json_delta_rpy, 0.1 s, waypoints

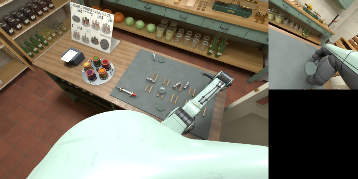R 383 -675 28, 0 -1 -100, 39 -92 1, 51, tips 19 17 149, 31 87 150, 8 88 150, -13 48 72. Head -17 60. Camera 93 -19 796, 48 -14 -87, -29 -96 0

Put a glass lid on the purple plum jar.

{"arm": {"position": {"x": 0.9, "y": 3.2, "z": 11.3}, "rotation": {"roll": 0.6, "pitch": -0.2, "yaw": 0.0}, "grip": 0.32, "thumb": {"thumb_x": 0.9, "thumb_y": 12.2, "thumb_z": -1.0}, "index": {"index_x": -0.9, "index_y": -7.2, "index_z": -1.2}, "middle": {"middle_x": 0.0, "middle_y": -3.9, "middle_z": -1.1}, "ring": {"ring_x": 0.0, "ring_y": 0.5, "ring_z": -1.6}}, "head": {"pan": 0.5, "tilt": 0.0}}
